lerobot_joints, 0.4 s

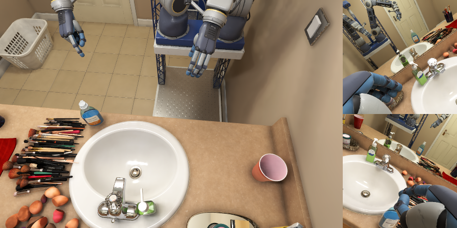R joints 57 18 -5 111 52 59 -79, 515 -427 309, 2 39 -92, 100 -9 -2, 0, tips 27 65 79, 25 92 102, 5 33 54, -9 32 49. L joints -5 -1 16 128 3 5 22, 619 -48 362, 13 -32 -94, -99 1 -14, 75, tips 13 4 104, 18 -83 106, 3 -83 105, -10 -83 102. Torso joints 599. Camera 1031 -73 778, -48 -4 -87, -9 100 0
{"right_j1.pos": 56.8, "right_j2.pos": 18.0, "right_j3.pos": -5.0, "right_j4.pos": 110.7, "right_j5.pos": 52.3, "right_j6.pos": 59.5, "right_j7.pos": -79.4, "right_grip.pos": 0, "right_thumb_x.pos": 27.3, "right_thumb_y.pos": 65.4, "right_thumb_z.pos": 79.5, "right_index_x.pos": 24.5, "right_index_y.pos": 92.2, "right_index_z.pos": 101.5, "right_middle_x.pos": 4.7, "right_middle_y.pos": 33.4, "right_middle_z.pos": 53.6, "right_ring_x.pos": -8.6, "right_ring_y.pos": 32.0, "right_ring_z.pos": 48.8, "left_j1.pos": -4.9, "left_j2.pos": -1.2, "left_j3.pos": 15.5, "left_j4.pos": 127.7, "left_j5.pos": 3.1, "left_j6.pos": 4.9, "left_j7.pos": 22.4, "left_grip.pos": 93, "left_thumb_x.pos": 12.8, "left_thumb_y.pos": 4.3, "left_thumb_z.pos": 104.5, "left_index_x.pos": 17.7, "left_index_y.pos": -83.2, "left_index_z.pos": 105.5, "left_middle_x.pos": 3.5, "left_middle_y.pos": -83.1, "left_middle_z.pos": 105.2, "left_ring_x.pos": -10.5, "left_ring_y.pos": -83.5, "left_ring_z.pos": 102.2, "t1.pos": 598.8}

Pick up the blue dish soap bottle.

{"right_j1.pos": 58.6, "right_j2.pos": 24.8, "right_j3.pos": -4.7, "right_j4.pos": 107.6, "right_j5.pos": 55.5, "right_j6.pos": 64.1, "right_j7.pos": -76.6, "right_grip.pos": 0, "right_thumb_x.pos": 27.2, "right_thumb_y.pos": 65.3, "right_thumb_z.pos": 79.5, "right_index_x.pos": 24.7, "right_index_y.pos": 92.8, "right_index_z.pos": 101.4, "right_middle_x.pos": 4.7, "right_middle_y.pos": 33.4, "right_middle_z.pos": 53.5, "right_ring_x.pos": -8.6, "right_ring_y.pos": 32.1, "right_ring_z.pos": 48.7, "left_j1.pos": -22.5, "left_j2.pos": 7.7, "left_j3.pos": 3.4, "left_j4.pos": 126.4, "left_j5.pos": 1.1, "left_j6.pos": -8.4, "left_j7.pos": 33.5, "left_grip.pos": 93, "left_thumb_x.pos": 12.8, "left_thumb_y.pos": 4.0, "left_thumb_z.pos": 104.5, "left_index_x.pos": 17.7, "left_index_y.pos": -82.5, "left_index_z.pos": 105.5, "left_middle_x.pos": 3.4, "left_middle_y.pos": -83.0, "left_middle_z.pos": 105.2, "left_ring_x.pos": -10.5, "left_ring_y.pos": -83.3, "left_ring_z.pos": 102.2, "t1.pos": 599.1}
